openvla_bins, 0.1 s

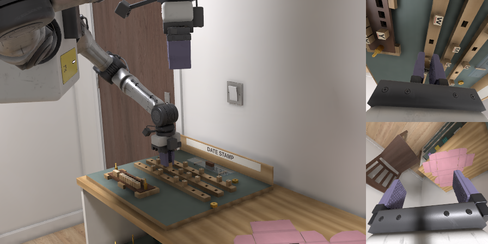R -8 -119 874, 4 96 26, -5 -26 96, 94. L -56 142 1671, 4 96 26, 80 -19 57, 13. Base. Camera 1513, -4 -96 -26

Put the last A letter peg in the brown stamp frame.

128 128 128 128 128 128 255 110 129 127 128 128 128 0 128 128 128
